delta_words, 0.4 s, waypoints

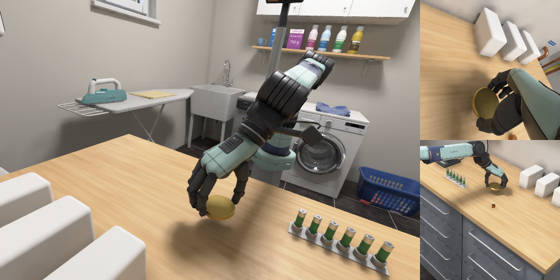R 48 259 309, 0 100 0, -89 0 -45, 60, tips 15 10 124, 21 86 125, 4 85 126, -12 80 122, -27 81 109. Camera 313, 4 38 92, 99 -11 0

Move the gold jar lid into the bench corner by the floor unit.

R left 114 up 1 away 111 cw 16 close 15t500510499i499493500m500496500r500500500l500501500
